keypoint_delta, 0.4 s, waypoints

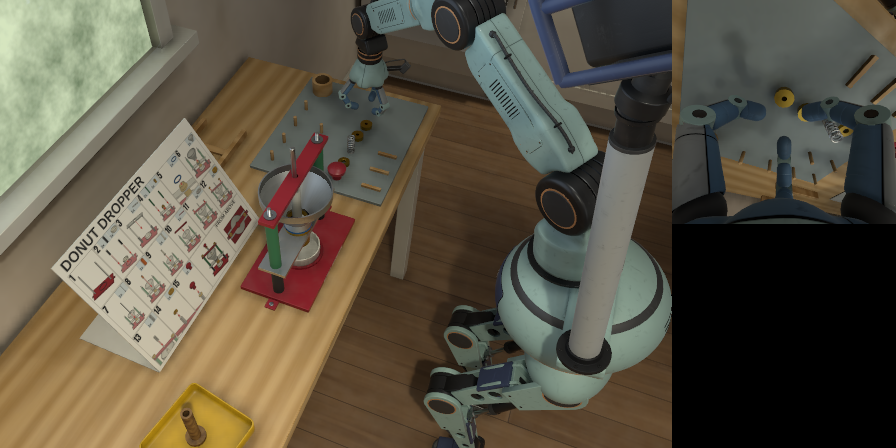R 80 1050 1268, 0 100 -1, -39 -1 -92, 44, tips 0 -30 133, 26 15 132, -26 15 132. Base. Camera 1120, 0 77 64, 100 0 0

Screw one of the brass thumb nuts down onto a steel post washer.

R500569497497500498501501506t500500500i500500500m500500500
